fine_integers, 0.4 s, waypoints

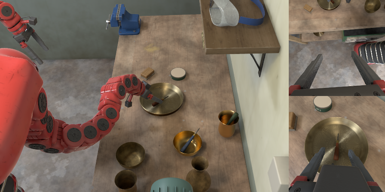R 584 -532 934, 38 -46 -80, -77 -64 0, 65. L 594 -73 1213, -3 -39 -92, -100 4 1, 80. Camera -512 -567 2062, 70 5 -71, 0 -100 -7
58372,-53151,93437,24912,-11643,8262,6471,59424,-7306,121333,19524,-20335,3885,8000

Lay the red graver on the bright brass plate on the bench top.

56483,-50969,99335,24943,-11647,8238,8000,59390,-7286,121359,19525,-20339,3914,8000
